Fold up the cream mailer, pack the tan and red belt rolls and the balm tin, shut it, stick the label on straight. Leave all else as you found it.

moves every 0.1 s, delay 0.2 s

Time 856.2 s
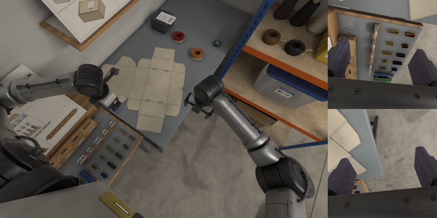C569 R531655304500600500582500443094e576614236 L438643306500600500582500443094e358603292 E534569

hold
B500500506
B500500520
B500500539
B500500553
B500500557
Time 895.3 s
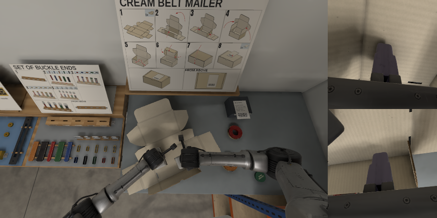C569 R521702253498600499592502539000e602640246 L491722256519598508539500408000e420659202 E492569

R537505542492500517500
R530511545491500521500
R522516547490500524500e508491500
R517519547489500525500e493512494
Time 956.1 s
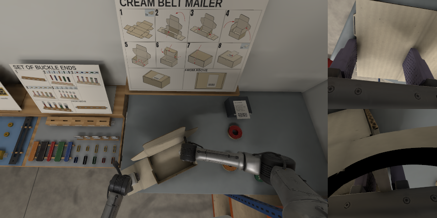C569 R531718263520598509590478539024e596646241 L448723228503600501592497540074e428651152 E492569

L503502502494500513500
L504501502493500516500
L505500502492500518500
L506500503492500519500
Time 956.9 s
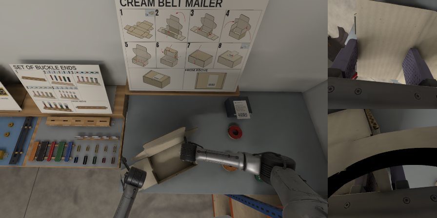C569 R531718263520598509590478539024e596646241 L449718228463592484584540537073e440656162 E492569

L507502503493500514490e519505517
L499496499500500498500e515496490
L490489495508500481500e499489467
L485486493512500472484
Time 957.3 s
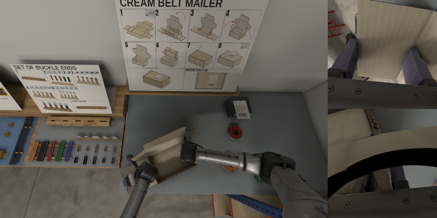C569 R531718263520598509590478539024e596646241 L450716228444579476573561532071e445658167 E492569

L483489493513500471473
L485493493513500472500
L486496493513500472473
L486498493513500472500
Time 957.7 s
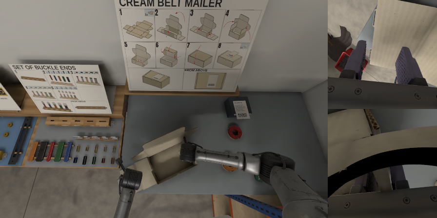C569 R530718263521597509589478539024e596646241 L445711226479597491589523539040e437651150 E492569

L486500494512500474473
L488502494509500482500
L488505495505500490500
L490507495503500494500
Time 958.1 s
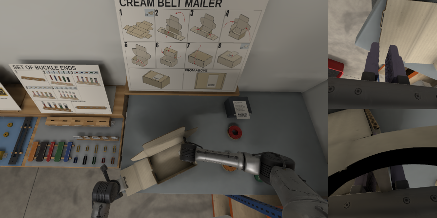C569 R531718263521597509589478539024e596646241 L439710224517598508590481539005e425644141 E492569

L490507495502500495500
L493505496
hold
hold
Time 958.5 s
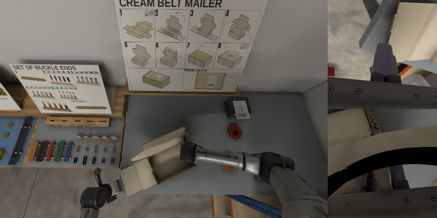C569 R531718263521597509589478539024e596646241 L435713222526596512588471538000e421642139 E492569

hold
L502511500500500499500
L505521501500501498500
L507520503501501496500
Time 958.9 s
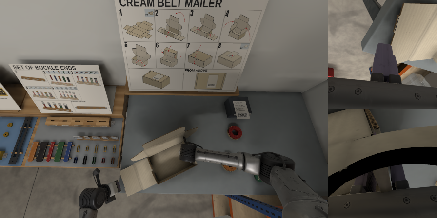C569 R531718263521597509589477539024e596646241 L435713222526596512588471538000e421642139 E492569

L509510504502500494510
L510495504505500489509
L511483504508500483520
L517474506510500478500
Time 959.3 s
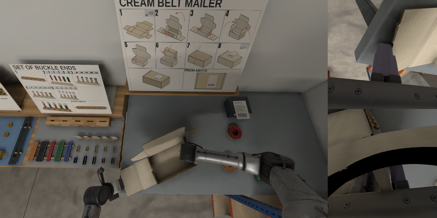C569 R531718263521597509589477539024e596646241 L438720223533593514586464537000e422644142 E492569

L523471509511500476534
L523472510509500480500
L522475510507500484537
L522477509505500488500
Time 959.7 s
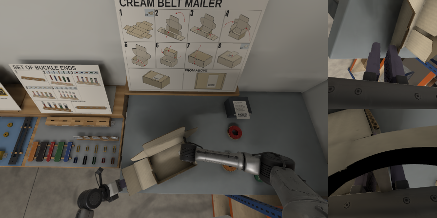C569 R530718263521597509589478539024e596646241 L445709226559577526570436530015e416641140 E492569

L521480509504500492533
L522485510502500495500
L525488510501500497528
L525491511e518509506
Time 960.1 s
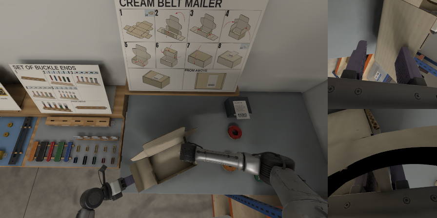C569 R530718263521597509589478539024e596646241 L455700230570565530560424526052e417641140 E492569

L526493511500500499515e520509507
L527498512500500500500e520510510
L527501512500500501500e520510511
L526505511498500504500e523510512
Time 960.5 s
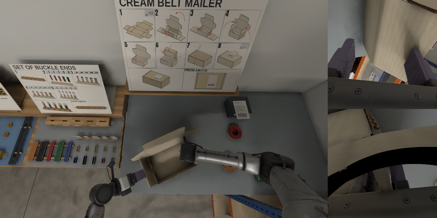C569 R530718263521597509589477539024e596646241 L466696235571563531558422525080e424645142 E492569

L525508510497500507493e526510513
L525510510495500511500
L523511509494501514488
L517510507491501519500
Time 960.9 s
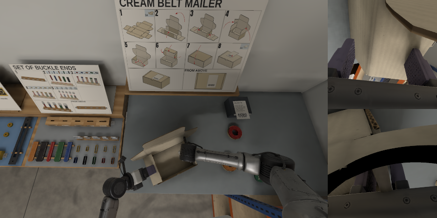C569 R530718263521597509589477539024e596646241 L477699240567569529563427527080e433649147 E492569

L511510505489500524494
L506510503488499527500
L502511501488500527495
L499514499488500526500
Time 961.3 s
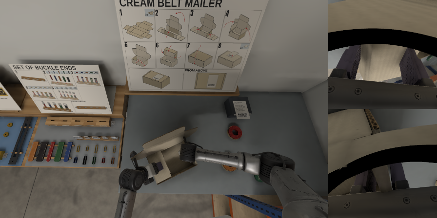C569 R530718263521597509589477539024e596646241 L484703243539590517583457536064e450653155 E492569

L499518499489500525490
L497521498491500521500
L497523498492501517485
L492524496492500518500
